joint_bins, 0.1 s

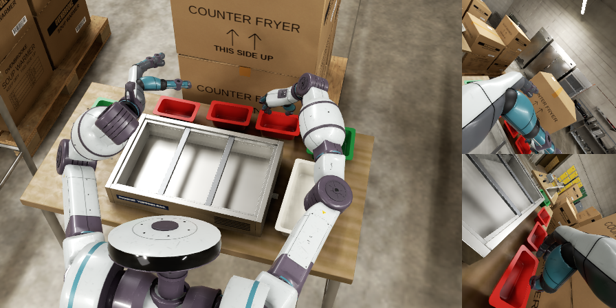R joints 109 18 -70 42 104 -67 -84, 1012 -80 153, 36 3 -93, -5 100 1, 51, tips 21 23 153, 30 92 154, 6 96 154. L joints 105 33 -20 134 37 -115 128, 621 160 651, 75 -63 -20, -63 -77 8, 119, tips 21 13 152, 30 -130 154, 6 -130 154. Torso joints 436. Base. Camera -391 -318 1678, 59 18 -78, 28 -96 -2

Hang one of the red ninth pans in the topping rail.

126 126 129 123 128 129 123 111 128 124 128 128 132 128 128 128 128 128 128 128 128 128 128 128 255 128 128 128 128 128 128 128 128 128 128 128 128 128
